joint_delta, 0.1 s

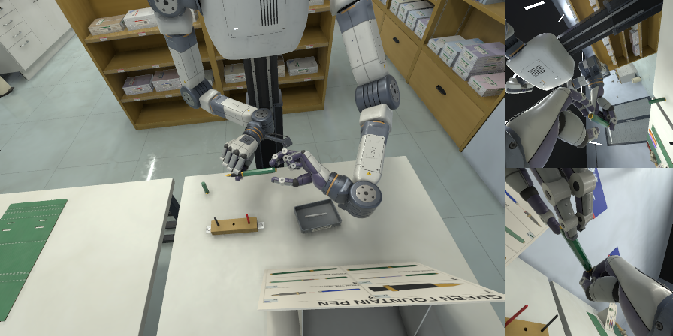R joints -10 7 -48 105 -93 -78 74, 428 -111 193, 63 -52 -58, 61 -14 78, 0, tips 35 65 104, 21 44 66, 6 40 64, -10 38 59, -22 37 55. L joints 33 18 -40 62 -54 105 10, 441 16 229, -4 -99 -12, 96 0 -29, 30, tips 16 -25 124, 25 -71 126, 6 -69 125, -10 -42 59, -22 -40 53. Torso joints 908. Base. Camera 863 4 755, -64 -7 -76, 2 99 -11

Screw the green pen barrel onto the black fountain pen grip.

R500500500501500500500500t495514480i499500502m500500500r500500500l501500500 L499526508503514521499501t499501500i498500500m500499501r500500504l500501503 B500500500
